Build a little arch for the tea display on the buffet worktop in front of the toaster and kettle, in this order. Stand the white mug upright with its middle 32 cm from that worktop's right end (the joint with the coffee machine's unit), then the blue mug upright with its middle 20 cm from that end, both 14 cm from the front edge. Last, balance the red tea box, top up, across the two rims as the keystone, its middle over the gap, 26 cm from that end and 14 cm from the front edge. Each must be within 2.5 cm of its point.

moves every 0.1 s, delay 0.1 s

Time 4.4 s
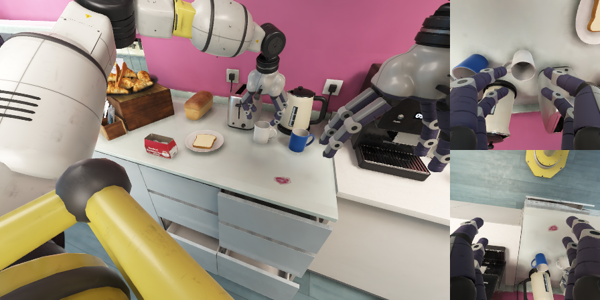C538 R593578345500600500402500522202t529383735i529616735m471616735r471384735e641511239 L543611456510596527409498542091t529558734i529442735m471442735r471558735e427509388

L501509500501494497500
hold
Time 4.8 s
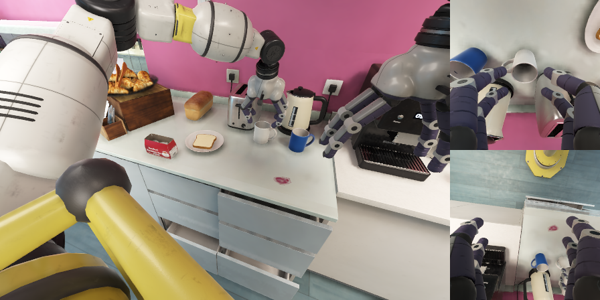C538 R593578346500600500402500522202t529383735i529616735m471616735r471384735e641512239 L543613456511595529407500536091t529558734i529442735m471442735r471558735e427510388

hold
L501507500500498500500
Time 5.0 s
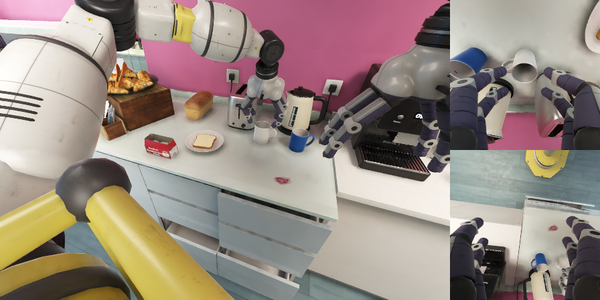C538 R593578346500600500402500522202t529383735i529616735m471616735r471384735e641512239 L543614456512595529407500536091t529558734i529442735m471442735r471558735e426510389

L501518501500495500500
L501529501500495500500
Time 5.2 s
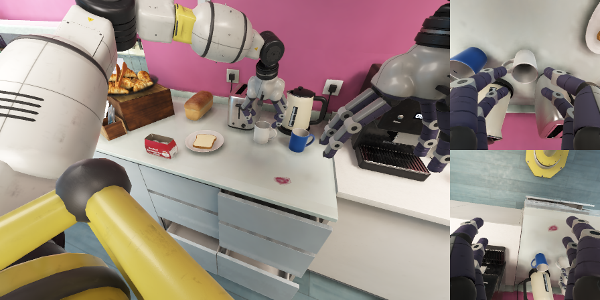C538 R593578346500600500402500522202t529383735i529616735m471616735r471384735e641512239 L544617456511595529406500533091t529558734i529442735m471442735r471558735e428510389

L500534501500497500500t500499500i500501500m500501500r500499500e506511505
L499532500t500488500i500512500m500512500r500488500e504513506
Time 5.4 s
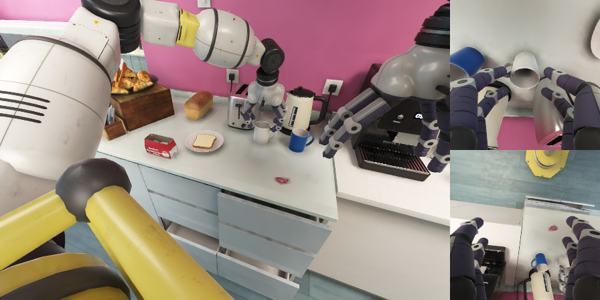C538 R593578346500600500402500522202t529383735i529616735m471616735r471384735e641511239 L543624456509595529405500531091t529558734i529442735m471442735r471558735e430512390

L499527500e502511505
L500518499t500488500i500512500m500512500r500488500e501506503
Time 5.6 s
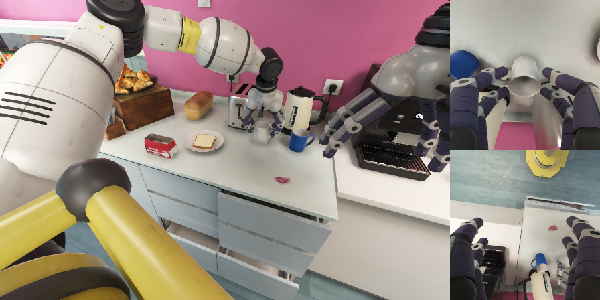C538 R593578346500600500402500522202t529383735i529616735m471616735r471384735e641511239 L544628456509595529405500530078t529552735i529448735m471448735r471552735e430514390

Lt500488500i500512500m500512500r500488500e500503502
Lt500497499i500505499m500505499r500495499
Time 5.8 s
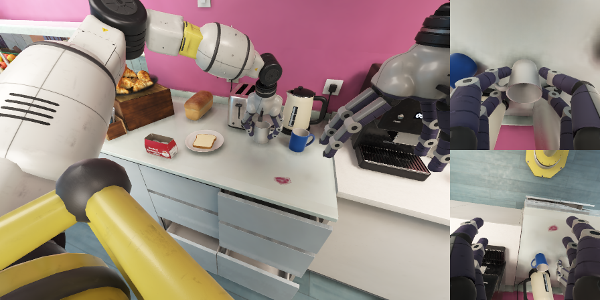C538 R593578346500600500402500522202t529383735i529616735m471616735r471384735e641511239 L543632456510595529405500531065t529545735i529454735m471455735r471545735e431515391

Lt500493498i500512497m500511497r500488497
Lt500487495i500522493m500519494r500481494
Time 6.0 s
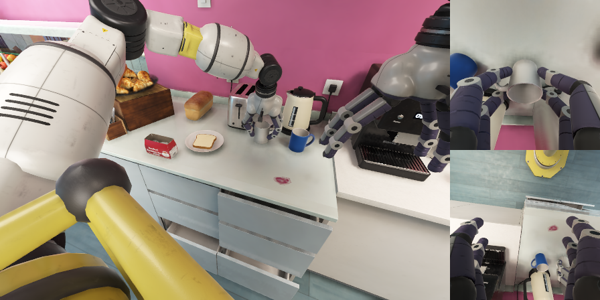C538 R593578346500600500402500522202t529383735i529616735m471616735r471384735e641511239 L543632456510595529405500531059t529542734i529457734m471460734r471540734e431515391

Lt500483495i500525492m500522493r500477493
hold
